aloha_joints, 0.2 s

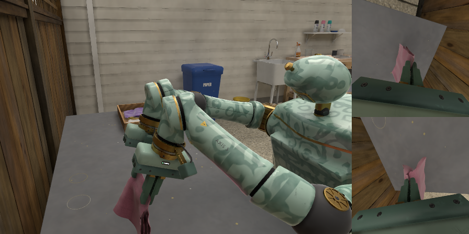R joints 120 12 -77 66 119 -115 1, 678 -56 210, 34 7 -94, -94 0 -34, 3. L joints 114 10 -66 67 115 -125 5, 675 52 210, 34 -8 -94, 94 -1 34, 4. Torso joints 162. Base. Camera 756 511 563, -29 -90 -33, -95 31 0
[1.984, 0.182, -1.146, 1.177, 2.005, -2.181, 0.094, 0.03, 2.094, 0.214, -1.346, 1.153, 2.083, -2.008, 0.015, 0.03, 0.162, 0.000, 0.000, 0.000]

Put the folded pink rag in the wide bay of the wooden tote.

[1.985, 0.179, -1.148, 1.175, 2.005, -2.183, 0.096, 0.03, 2.093, 0.218, -1.346, 1.156, 2.083, -2.009, 0.015, 0.03, 0.162, 0.000, -0.006, 0.000]
